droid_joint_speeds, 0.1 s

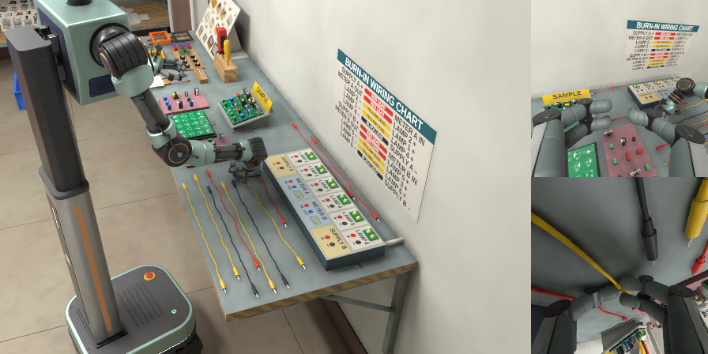R joints 12 3 62 40 -71 -154, 488 -128 6, 12 57 -81, -79 55 27, 1, tips 0 -10 130, 12 8 130, -12 7 131. L joints -32 21 139 48 -38 60, 422 148 323, 77 -54 -33, -57 -82 0, 18, tips 0 18 130, 12 -17 130, -12 -17 130. Torso joints 870. Base. Camera -382 -1540 1197, 46 67 -59, 82 -57 0

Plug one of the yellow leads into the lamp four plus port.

[0.00, 0.00, 0.01, 0.00, 0.00, 0.00, 1.00, 0.000, 0.004, -0.026, 0.000, 0.003, -0.016, 0.000, -0.019, -0.012, 0.00, 0.01, 0.00, 0.00, 0.01, 0.01, 0.85, 0.000, 0.000, 0.000, 0.000, 0.000, 0.000, 0.000, 0.000, 0.000, 0.000, 0.000, 0.000, 0.00]
